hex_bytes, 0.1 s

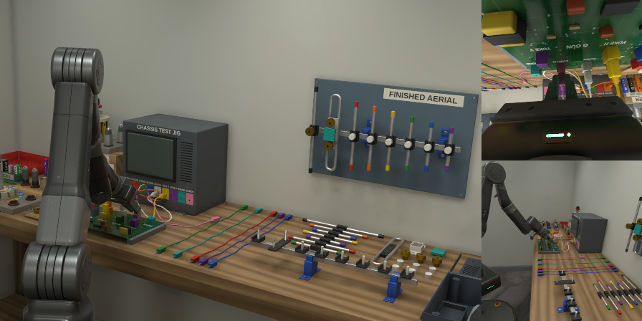R -288 585 1748, 37 67 64, -87 1 49, 12. Base. Camera 644, 1 24 97, 100 -4 0

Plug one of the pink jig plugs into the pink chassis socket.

800800800800800800C19800800800
